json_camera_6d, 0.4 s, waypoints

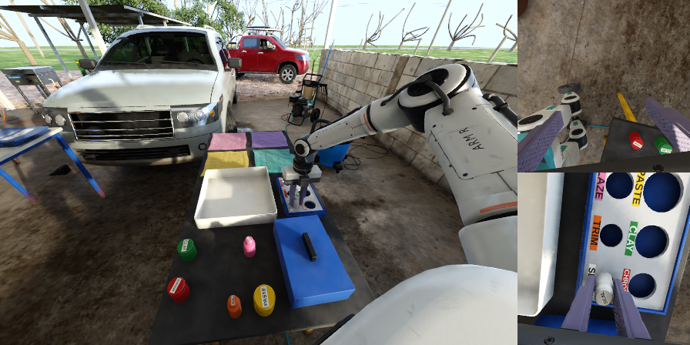R 152 119 706, 0 79 61, 99 -7 8, 27. L -401 201 126, 0 80 60, -48 -53 70, 128. Base. Head -29 37. Camera 575, 0 -80 -61
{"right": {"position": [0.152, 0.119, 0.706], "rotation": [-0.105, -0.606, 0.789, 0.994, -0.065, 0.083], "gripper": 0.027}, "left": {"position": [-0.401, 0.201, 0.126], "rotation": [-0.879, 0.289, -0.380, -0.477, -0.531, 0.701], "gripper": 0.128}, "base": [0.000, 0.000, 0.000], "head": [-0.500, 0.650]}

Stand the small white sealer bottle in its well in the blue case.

{"right": {"position": [0.152, 0.119, 0.706], "rotation": [-0.105, -0.605, 0.789, 0.994, -0.066, 0.082], "gripper": 0.046}, "left": {"position": [-0.401, 0.201, 0.126], "rotation": [-0.880, 0.287, -0.378, -0.475, -0.532, 0.702], "gripper": 0.128}, "base": [0.000, 0.000, 0.000], "head": [-0.499, 0.652]}
